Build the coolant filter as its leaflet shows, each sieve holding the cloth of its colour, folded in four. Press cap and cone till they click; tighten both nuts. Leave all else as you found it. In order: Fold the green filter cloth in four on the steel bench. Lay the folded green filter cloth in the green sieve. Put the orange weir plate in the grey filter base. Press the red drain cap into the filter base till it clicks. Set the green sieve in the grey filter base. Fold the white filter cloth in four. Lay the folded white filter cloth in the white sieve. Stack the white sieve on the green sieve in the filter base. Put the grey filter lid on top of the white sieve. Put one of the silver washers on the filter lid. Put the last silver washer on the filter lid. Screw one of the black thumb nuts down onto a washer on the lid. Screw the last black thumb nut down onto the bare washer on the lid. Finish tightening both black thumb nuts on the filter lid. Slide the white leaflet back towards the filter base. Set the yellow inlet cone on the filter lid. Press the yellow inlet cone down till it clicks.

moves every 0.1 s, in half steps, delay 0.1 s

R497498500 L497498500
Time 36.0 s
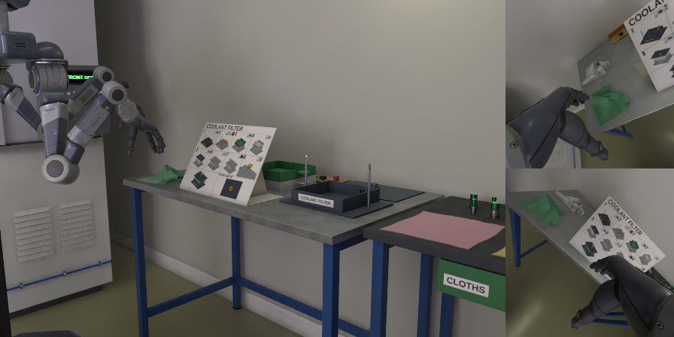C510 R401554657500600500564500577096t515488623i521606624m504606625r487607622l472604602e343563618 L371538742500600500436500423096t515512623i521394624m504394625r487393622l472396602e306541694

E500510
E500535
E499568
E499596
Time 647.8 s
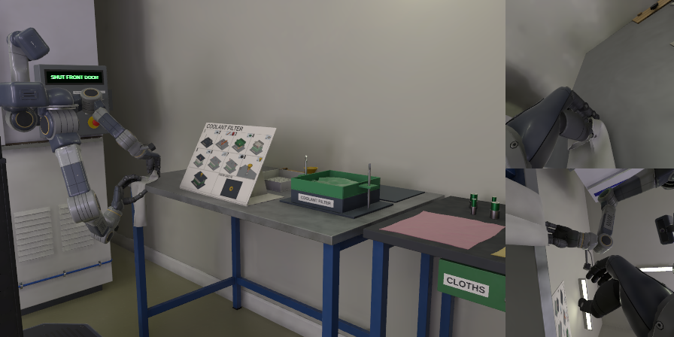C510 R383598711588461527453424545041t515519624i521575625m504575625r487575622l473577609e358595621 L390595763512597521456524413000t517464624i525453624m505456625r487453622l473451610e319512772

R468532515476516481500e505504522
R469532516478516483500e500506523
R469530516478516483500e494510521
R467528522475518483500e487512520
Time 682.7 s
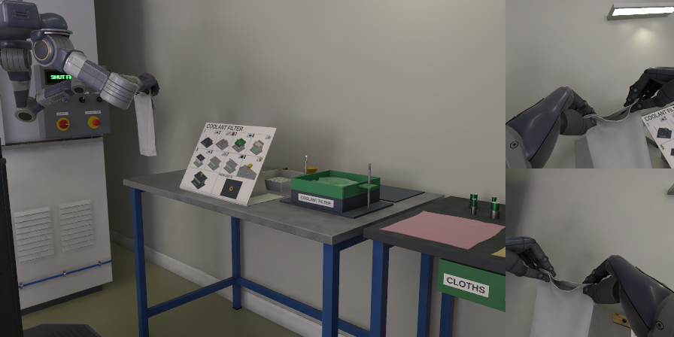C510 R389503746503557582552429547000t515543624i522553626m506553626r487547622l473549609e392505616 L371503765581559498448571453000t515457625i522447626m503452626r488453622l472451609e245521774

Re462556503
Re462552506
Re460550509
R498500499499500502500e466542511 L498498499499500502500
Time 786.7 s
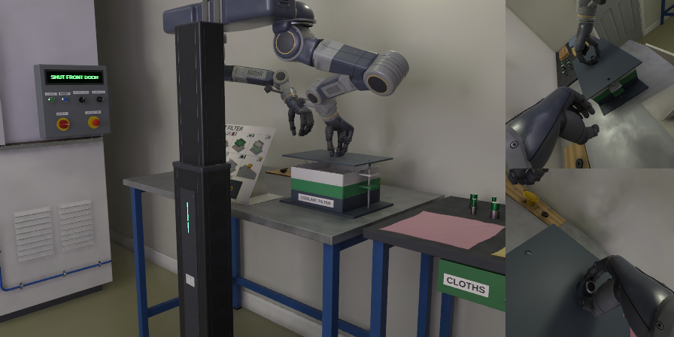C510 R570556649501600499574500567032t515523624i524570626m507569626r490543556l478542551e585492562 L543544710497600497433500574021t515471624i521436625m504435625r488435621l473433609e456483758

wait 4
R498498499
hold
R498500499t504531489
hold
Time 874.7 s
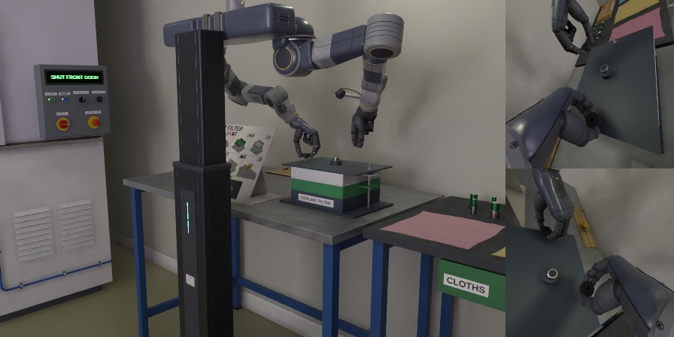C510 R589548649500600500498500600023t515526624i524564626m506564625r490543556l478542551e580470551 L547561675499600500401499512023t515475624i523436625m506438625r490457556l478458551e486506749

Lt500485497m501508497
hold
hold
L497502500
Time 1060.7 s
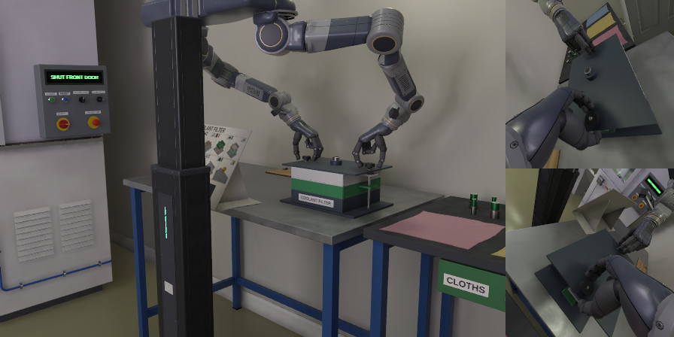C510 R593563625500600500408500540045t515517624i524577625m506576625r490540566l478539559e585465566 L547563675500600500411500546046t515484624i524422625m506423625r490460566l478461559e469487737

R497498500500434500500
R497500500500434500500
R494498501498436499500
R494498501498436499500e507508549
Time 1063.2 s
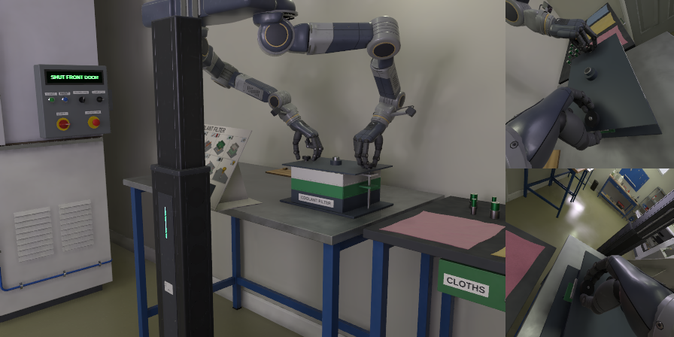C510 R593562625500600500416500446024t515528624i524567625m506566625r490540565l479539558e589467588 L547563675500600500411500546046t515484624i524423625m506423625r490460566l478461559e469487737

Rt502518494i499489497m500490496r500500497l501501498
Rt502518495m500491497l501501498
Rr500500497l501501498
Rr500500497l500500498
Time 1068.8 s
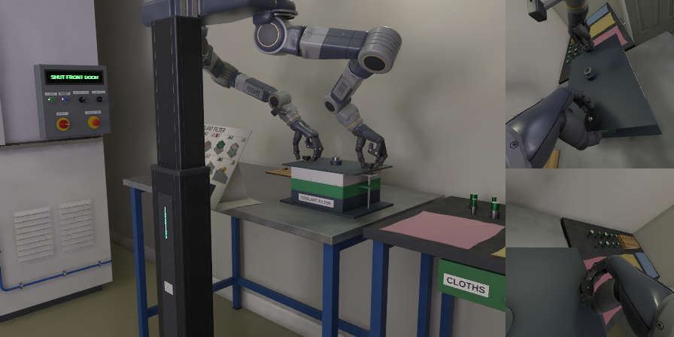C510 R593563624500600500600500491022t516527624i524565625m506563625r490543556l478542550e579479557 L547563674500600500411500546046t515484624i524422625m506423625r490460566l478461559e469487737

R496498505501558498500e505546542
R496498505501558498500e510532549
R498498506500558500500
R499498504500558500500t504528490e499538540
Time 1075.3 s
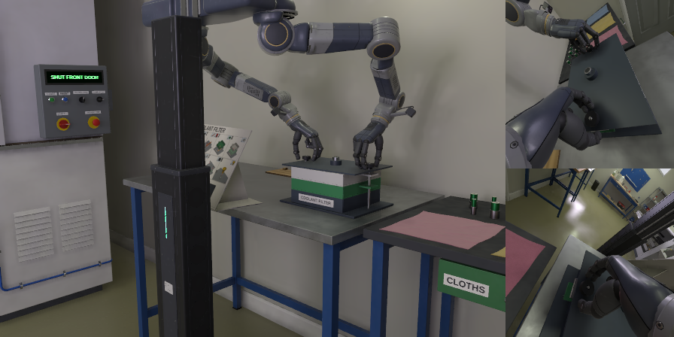C510 R593563625500600500416500445045t515516624i523577626m506577625r490540566l478539560e589467587 L547563675500600500411500546046t515484624i524423625m506423625r490460566l478461559e469486737

Rt500503500i500496500m500497500
Rt500505500i500495500m500495500
Ri500495500m500495500
Rt500504500i500495500m500495500
Rt500504500i500495500m500495500
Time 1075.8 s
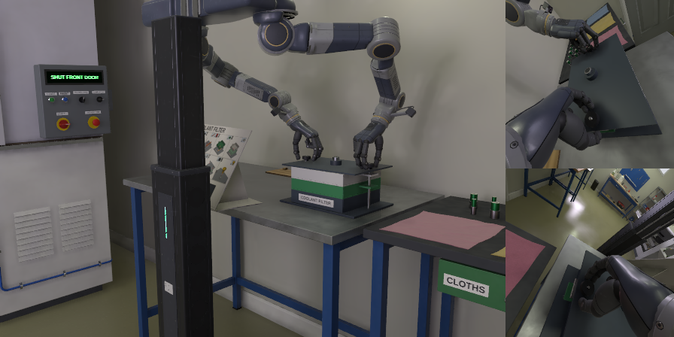C510 R593563625500600500416500446037t515520624i523572626m506572625r490540566l478539560e589467587 L547563675500600500411500546046t515484624i524422625m506423625r490460566l478461559e469486737

Ri500495500m500495500
Rt500504500i500495500m500495500
Rt500504500i500494500m500495500
Rt500504500i500499500m500495500
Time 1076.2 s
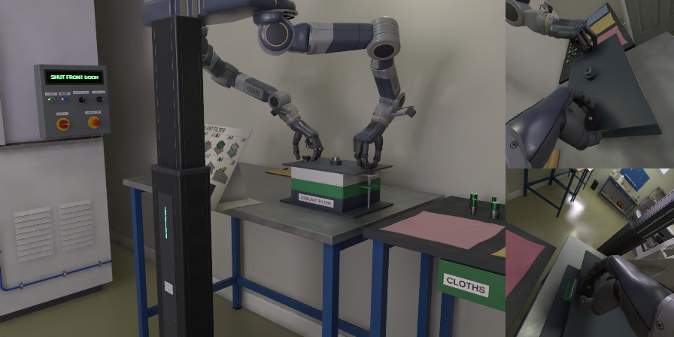C510 R593563625500600500416500446027t515524624i524567626m506566625r490540566l478539560e589467587 L547563675500600500411500546046t515484624i524422625m506423625r490460566l478461559e469486737

Rt500504499i500497499m500498499
Rt501515496i499492497m500494497r500501498l501500498
Rt502520494i499488496m500491495r500500497
Rl501500497
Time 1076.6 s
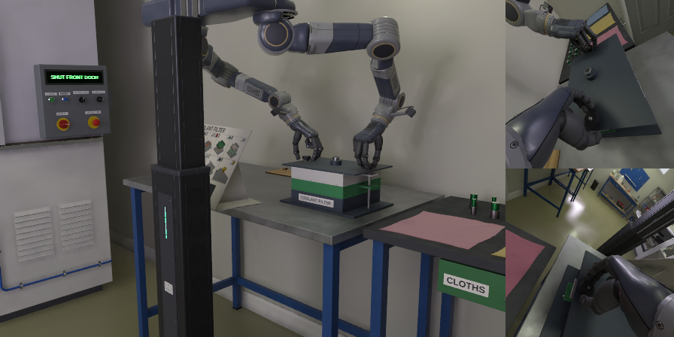C510 R593563625500600500416500446025t515526624i524566626m506565625r490540566l479539559e589467587 L547563675500600500411500546046t515484624i524423625m506423625r490460566l478461559e469486737

Ri498488497m499490497r500500497
Rt502521493i498487496m499489496r500500497l501500498
Rt502518495i498488497m499491497l500500498
Rr500500497l500500498
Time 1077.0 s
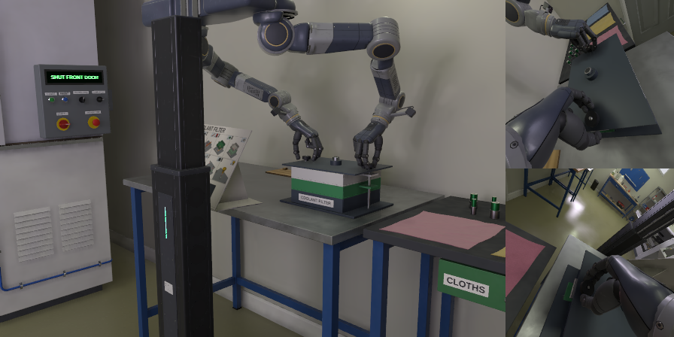C510 R593563625500600500416500446023t515527624i524565625m506564625r490540562l479540556e589467587 L547563675500600500411500546046t515484624i524423625m506423625r490460566l478461559e469486737

Rl500500498
R498498499500514500500
R498500499500528500500r500501497l500501498
R497500500500522500500
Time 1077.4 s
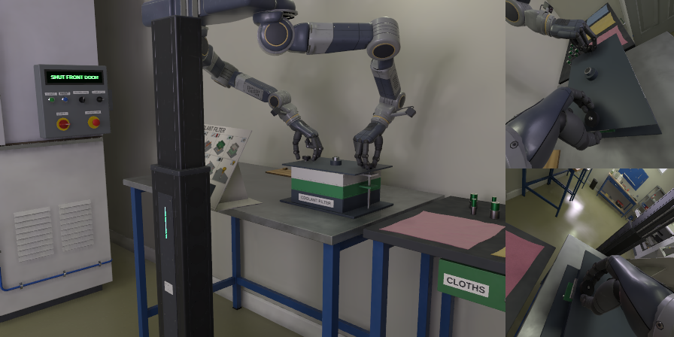C510 R593563625500600500414500449023t514527624i524565626m506564625r490540559l479540554e589468586 L547563675500600500411500546046t515484624i524422625m506423625r490460566l478461559e469486737

Rt504522494i498487496m500490496l500501498
Rt504520494r500501499
Rt504519494i498488496m500491496l500501499
R498500499500502500500r500501499l500501499
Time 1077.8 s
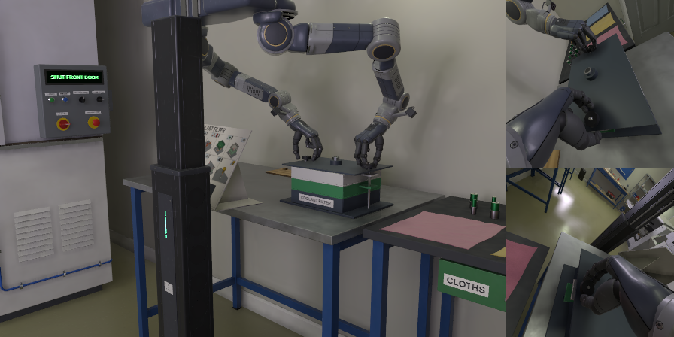C510 R593563625500600500409500458023t514527624i524565626m506564625r490541557l478541552e589468585 L547563675500600500411500546046t515484624i524422625m506423625r490460566l478461559e469486737

R498500499500520500500r499501499
R498500499500542500500t504520494r499502499
R498500499501554498500t504523493i497486496m500489496
R498498499501558498500t504526491i497485495m500488495
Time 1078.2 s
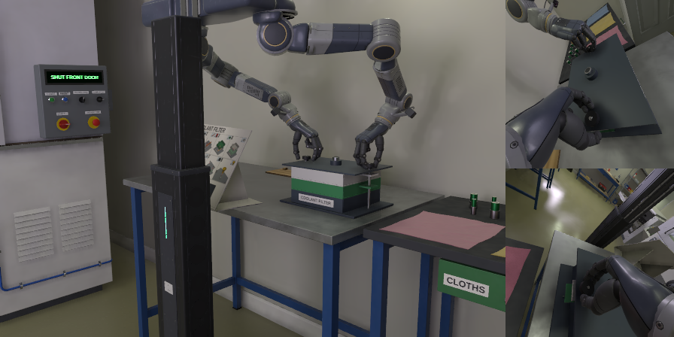C510 R593563625500600500404500473023t515527624i524565625m506564625r490542556l478542551e588469582 L547563675500600500411500546046t515484624i524422625m506423625r490460566l478461559e469486737

R498498499500558500500t504527491i497484495
R498500499500558500500m499488495
R498500499500558500500
R497498498500558500500
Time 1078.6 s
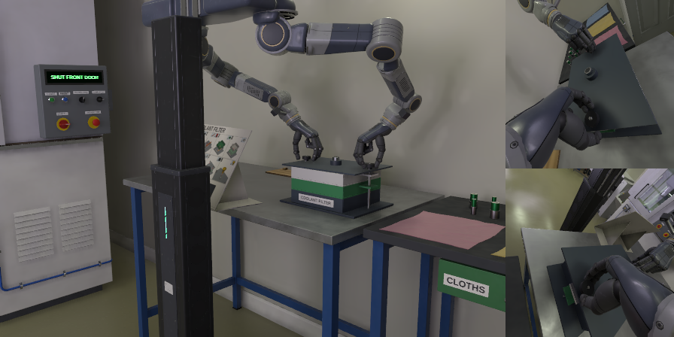C510 R593563625500600500401500516022t515527624i523565626m507564625r490543556l478542551e586470572 L547563675500600500411500546046t515484624i524423625m506423625r490460566l478461559e469486737

R496498499500558500500
R496500499500556500500
R496498499501556498500
R496498499501558498500
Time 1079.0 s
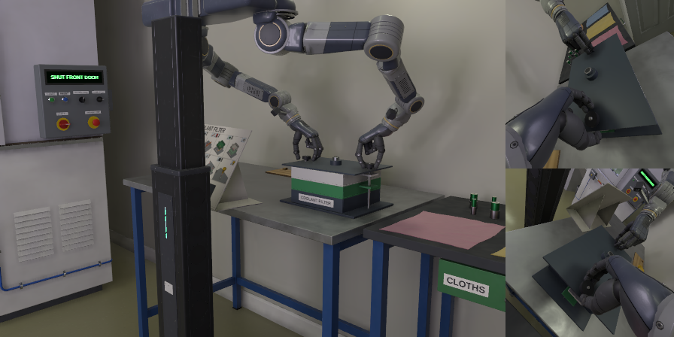C510 R593563625500600500418500557022t515527624i523565626m506563625r490543556l478542551e582469561 L547563675500600500411500546046t515484624i524423625m506423625r490460566l478461559e469486737

R496500499500558500500
R496498499500556500500
R496498499500556500500
R496498499501558498500
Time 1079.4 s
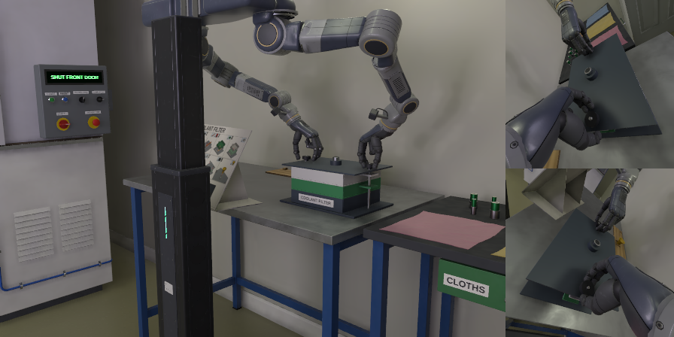C510 R593563625500600500450500586022t515527624i523565626m506563625r490543556l478542551e577467551 L547563675500600500411500546046t515484624i524423625m506423625r490460566l478461559e469486737

R496498499501558498500
R494498501500556500500
R494498501500556500500
R494498501500556500500
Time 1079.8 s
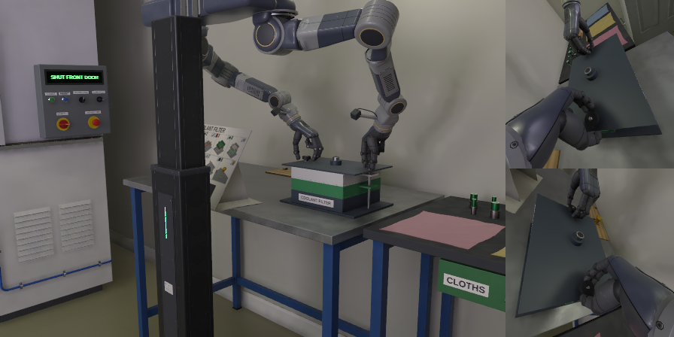C510 R593563625500600500492500600022t515527624i523565626m506563625r490543556l478542551e574462546 L547563675500600500411500546046t515484624i524423625m506423625r490460566l478461559e469486737

R494498501500538500500
hold
hold
R493498502500524500500
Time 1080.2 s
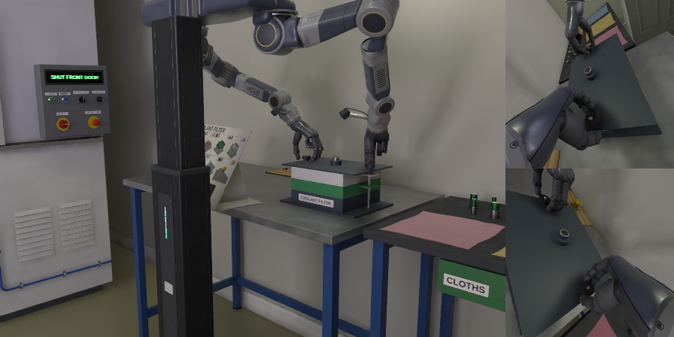C510 R593563625500600500520500598022t515527624i523565626m506563625r490543556l478542551e575455548 L547563675500600500411500546046t515484624i524423625m506423625r490460566l478461559e469486737

R493498502500546500500
R495498503501550498500e521468547
R495498503500546497500e513490528
R495498503498548499500e510502516
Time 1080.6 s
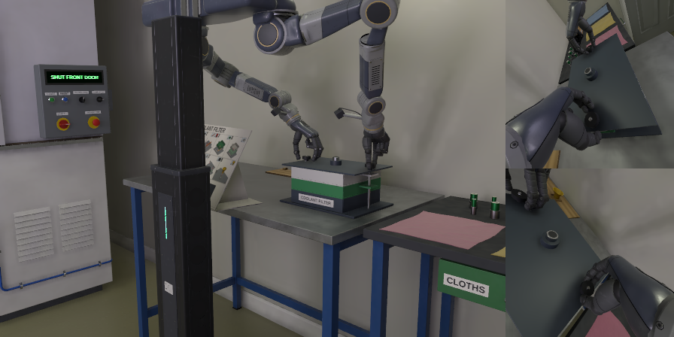C510 R593563625500600501545499589022t515526624i523564626m506563625r490543556l478542551e578449555 L547563674500600500411500546046t515484624i524423625m506423625r490460566l478461559e469486737

R496498502500552500500e508518509
R496498502500554500500e504536495
R495498503498556499500e501554483
R495498503498558499500e494578475
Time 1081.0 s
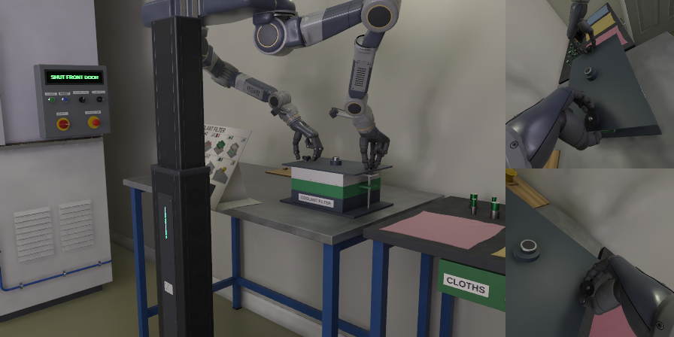C510 R593563625500600501579500561022t515526624i523564626m506563625r490543556l478542551e579457554 L547563675500600500411500546046t515484624i524423625m506423625r490460566l478461559e469486737

R495498503500558500500e492586481
R495498503500558500500
R495498503500558500500
R495498503500556500500
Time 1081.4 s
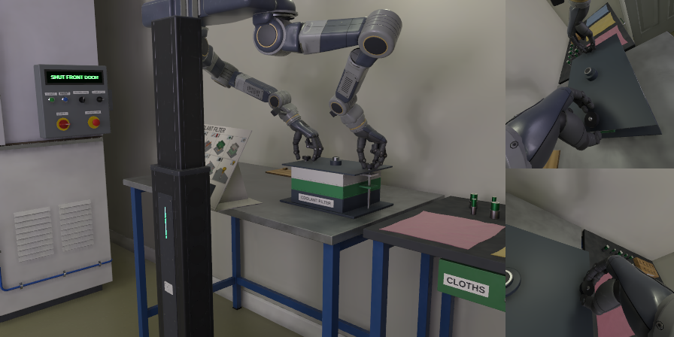C510 R593563625500600500598500521022t515527624i523564626m506563625r490543556l478542551e578473553 L547563674500600500411500546046t515484624i524422625m506423625r490460566l478461559e469486737

R496498505500556500500e512552537
R496498505500558500500
R496498505500558500500
R496498505500558500500e505548542
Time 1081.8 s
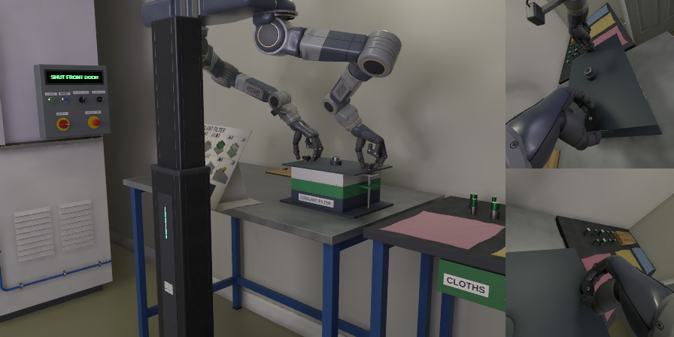C510 R593563625500600500597500478022t515527624i523564626m506563625r490543556l478542551e579484560 L547563675500600500411500546046t515484624i524423625m506423625r490460566l478461559e469486737

R496498505498558499500e510534549
R498498503498556499500e509530547
R498498503500556500500
R498498503500546500500
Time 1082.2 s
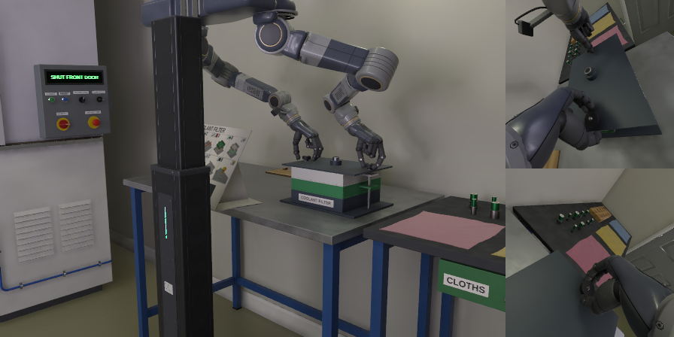C510 R593563625500600500582500443022t515527624i523564626m506563625r490543556l478542551e580490567 L547563675500600500411500546046t515484624i524423625m506423625r490460566l478461559e469486737

R498498503500524500500
hold
hold
R498498503500500500500t502516496i499491498m500494498
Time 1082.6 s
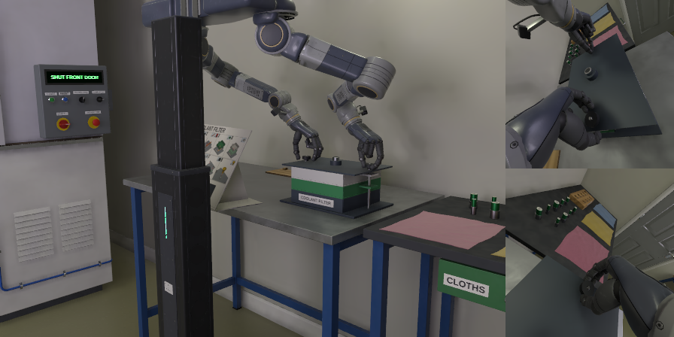C510 R593563625500600500568500427022t515527624i523564626m506563625r490543556l478542551e579495570 L547563675500600500411500546046t515484624i524423625m506423625r490460566l478461559e469486737

Rt500501500i500499500m500499500
Rt500499500i500501500m500501500
Rt500497500i500502500m500502500
Rt500497499i500503499m500503499
Rt500494499i500507499m500507499r500499502l500499501
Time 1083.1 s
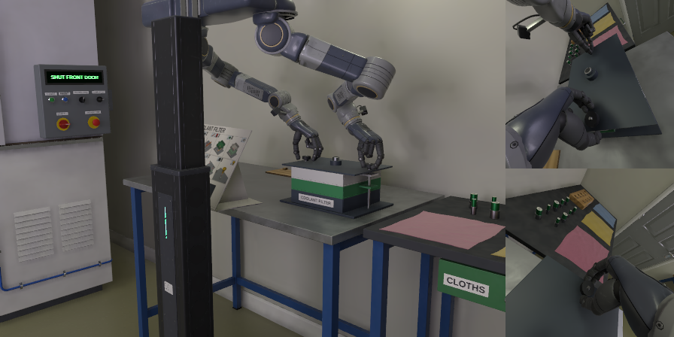C510 R593563625500600500568500427027t514524624i523567626m506566626r490543556l478542551e579495570 L547563675500600500411500546046t515484624i524423625m506423625r490460566l478461559e469486737

Rt500492500i500510499m500512499r500498504l500498504
Rt501494501i500508500r501497505l501497504
Rm501505500r500499506l501499505
hold
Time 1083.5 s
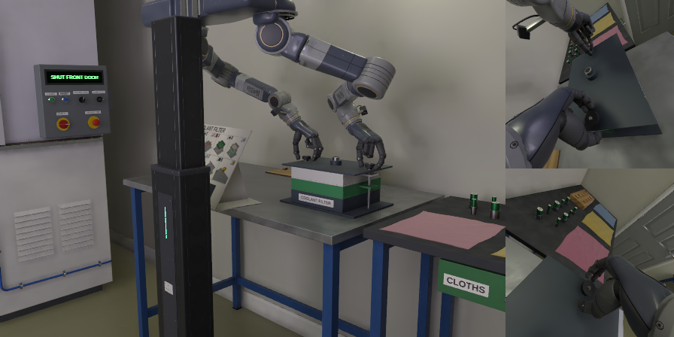C510 R593563625500600500568500427046t515516625i523577625m506578625r490540561l478539555e580495570 L547563675500600500411500546046t515484624i524422625m506423625r490460566l478461559e469486737

Rr500500504l501500503
Rt500501500l501499502
Rm500500501r500500502l500500502
Rr500500502
Rl500500501
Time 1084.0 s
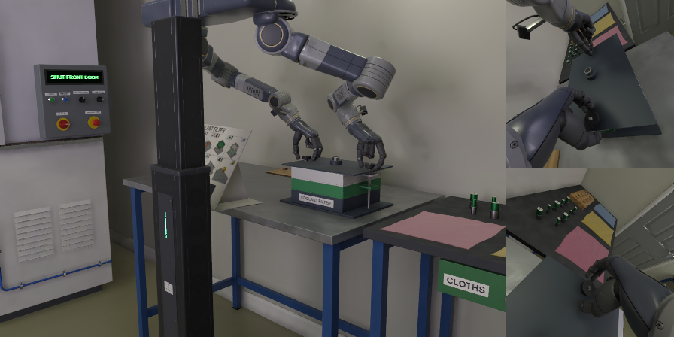C510 R593563625500600500568500427045t515517625i523577625m507577625r490541565l479539559e580495570 L547563675500600500411500546046t515484624i524423625m506423625r490460566l478461559e469486737

R497498500500488500500e505486497
R497498500500462500500
R498498499500442500500
R497498498500434500500e504450465
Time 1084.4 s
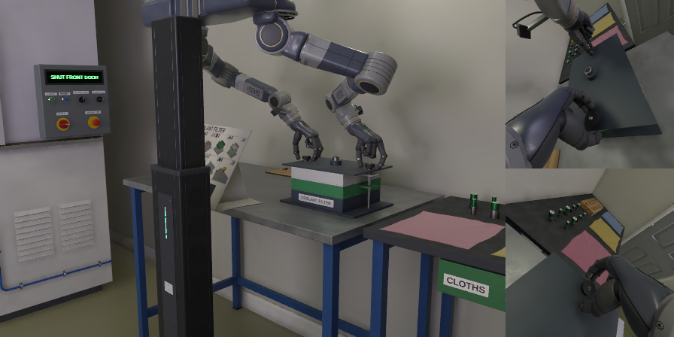C510 R593563625500600500581500441045t515517625i523577625m507577626r490540566l479539559e580492568 L547563675500600500411500546046t515484624i524423625m506423625r490460566l478461559e469486737

R497498498500434500500
R498498499500434500500e498444463
R497498500501434498500
R497498500501434498500e491442463
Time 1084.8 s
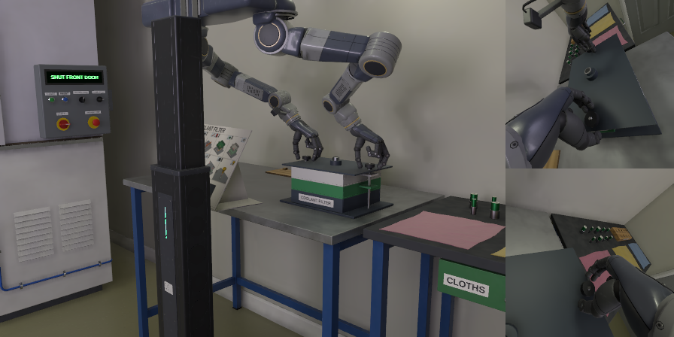C510 R593563625500600499599500488045t515517625i523577625m507577626r490540566l479539559e580480560 L547563675500600500411500546046t515484624i524422625m506423625r490460566l478461559e469486737

R497498500502436501500
R497498498502436501500e477456454
R497498500500434500500
R497498500500434500500
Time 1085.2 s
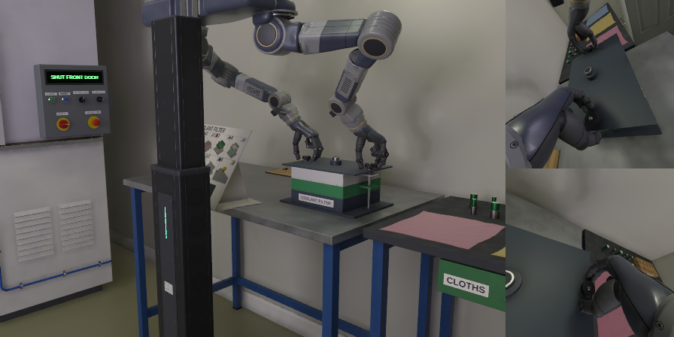C510 R593563625500600499593500538045t515517625i523577625m507577626r490540566l479539559e577469551 L547563675500600500411500546046t515484624i524423625m506423625r490460566l478461559e469486737

R498498499502436501500
R500498500503436500500
R499498502503434500500
R497498500502434501500
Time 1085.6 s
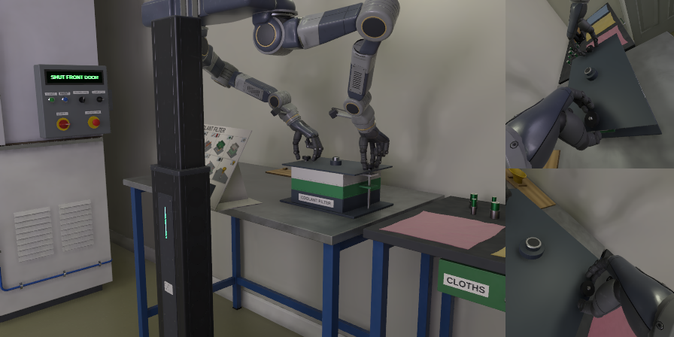C510 R593563625500600500563500578045t515517625i523577625m507577626r490540566l479539559e575458548 L547563675500600500411500546046t515484624i524422625m506423625r490460566l478461559e469486737

R497498500500436500500
R496498502500436500500
R496498502502434501500e515490530
R496498502500434503500e515498527
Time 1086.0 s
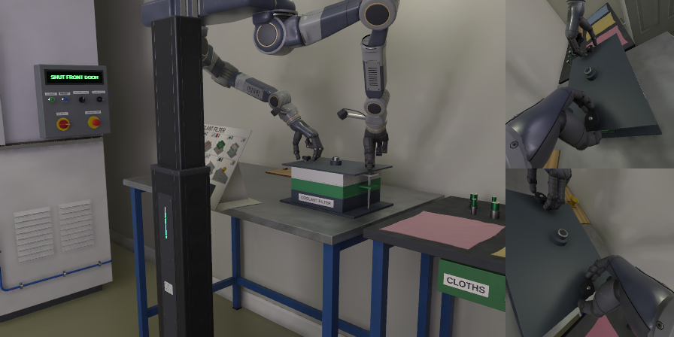C510 R593563625501600500517500598045t515517625i523577625m507577626r490540566l479539559e577451553 L547563675500600500411500546046t515484624i524422625m506423625r490460566l478461559e469486737

R497498500500436500500
R497498500500436500500e511524511
R496498502500434500500e509538505
R496498499499434502500e511548509
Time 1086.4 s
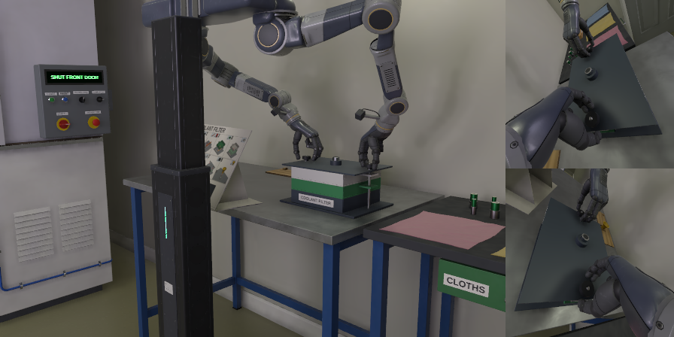C510 R593563625501600500462500592045t515517625i523577625m507577626r490540566l479539559e580455557 L547563675500600500411500546046t515484624i524423625m506423625r490460566l478461559e469486737

R496498499499436502500e510550510
R497500500500436500500
R497500500500434500500
R496498502500434500500e518530545 Le501498498
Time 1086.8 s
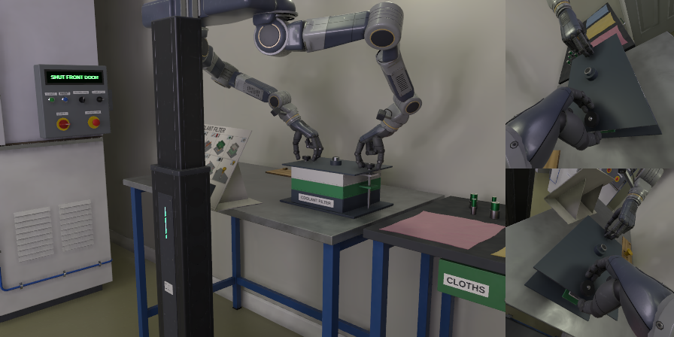C510 R593563625500600500426500567045t515517625i523577625m507577626r490540566l479539559e582462560 L547563674500600500411500546046t515484624i524422625m506423625r490460566l478461559e469487737

R496498502500436500500
R496498499497436500500
R496498499498434499500
R496498502500434500500
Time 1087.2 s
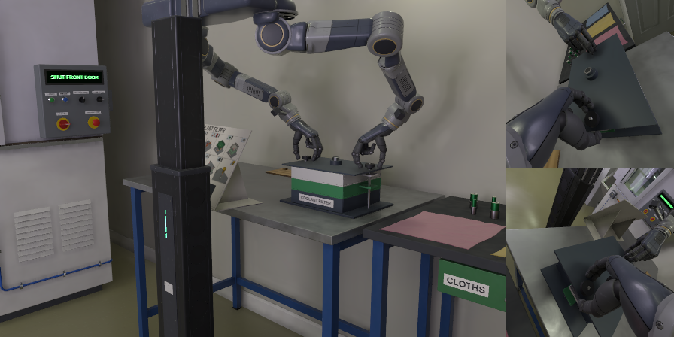C510 R593563625500600500403500523045t515517625i523577625m507577626r490540566l479539559e586466570 L547563675500600500411500546046t515484624i524423625m506423625r490460566l478461559e469486737

R496498502500436500500
R496500499498436499500e509514550
R496500499498434499500e505518539
R497498500500434500500
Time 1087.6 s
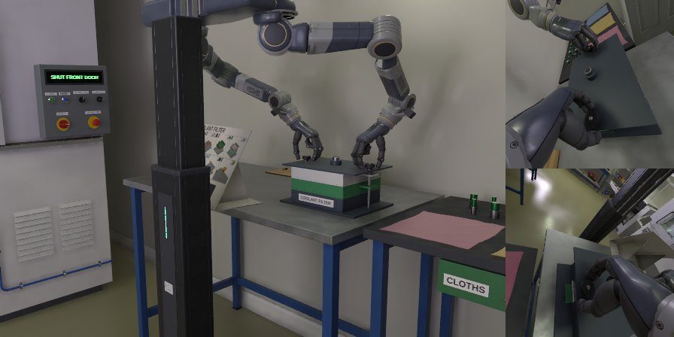C510 R593563625500600500404500473045t515517625i523577625m507577626r490540566l479539559e588467581 L547563675500600500411500546046t515484624i524423625m506423625r490460566l478461559e469486737

R497496500500448500500
R497498500498474499500
hold
hold
